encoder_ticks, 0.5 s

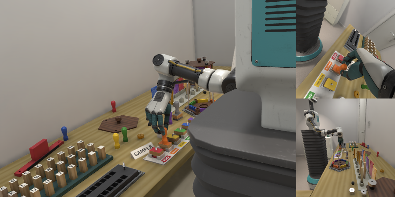R joints 27 21 75 57 -104 -88, 463 -287 85, 0 0 -100, -3 100 0, 18, tips 15 28 125, 24 62 126, 6 61 125, -10 40 66, -22 39 59. Torso joints 451. Base. Camera -100 547 546, 56 -76 -32, -82 -56 -10
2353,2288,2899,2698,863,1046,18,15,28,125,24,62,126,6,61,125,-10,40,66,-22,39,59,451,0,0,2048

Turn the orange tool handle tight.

2170,2322,3126,2630,1144,1523,0,18,57,114,21,46,121,6,50,120,-10,40,62,-21,39,56,451,0,0,2048
